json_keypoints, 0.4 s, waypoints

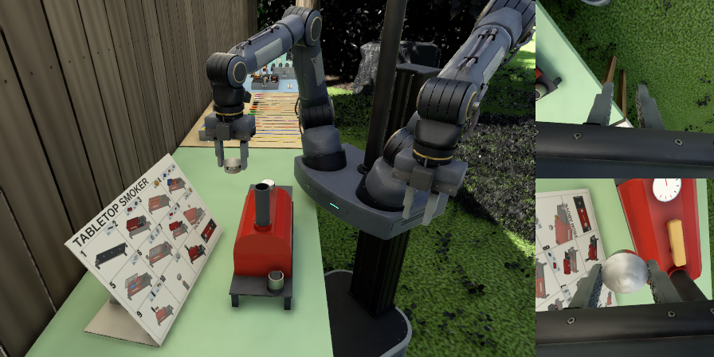R 489 14 307, 0 0 -100, -68 73 0, 50. L 273 391 297, 0 0 -100, -34 94 0, 26. Base. Camera 791 708 675, -44 -76 -48, -86 51 -1
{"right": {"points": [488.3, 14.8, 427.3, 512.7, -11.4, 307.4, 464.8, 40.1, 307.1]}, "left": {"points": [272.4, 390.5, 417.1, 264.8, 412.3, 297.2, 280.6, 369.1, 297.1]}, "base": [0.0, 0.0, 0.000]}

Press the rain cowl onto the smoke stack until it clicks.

{"right": {"points": [479.8, 118.8, 468.7, 504.2, 100.2, 348.8, 455.8, 137.0, 348.6]}, "left": {"points": [272.4, 390.4, 417.1, 264.8, 412.3, 297.1, 280.6, 369.0, 297.1]}, "base": [0.1, 0.1, 0.000]}
